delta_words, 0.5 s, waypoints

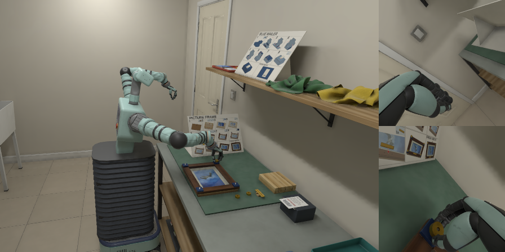R 217 740 1488, 0 100 0, 94 0 35, 16, tips 7 25 104, 20 53 105, 6 55 105. L -116 479 2088, 1 100 0, -96 1 -27, 0, tips 12 -36 104, 20 -41 105, 6 -43 105. Base. Camera 1635, 2 33 95, 100 -5 0

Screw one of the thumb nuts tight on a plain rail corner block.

R up 1 cw 18 close 16t517521492i498486495m498490497 L away 1t500497499i500501499m500502499 B500500500
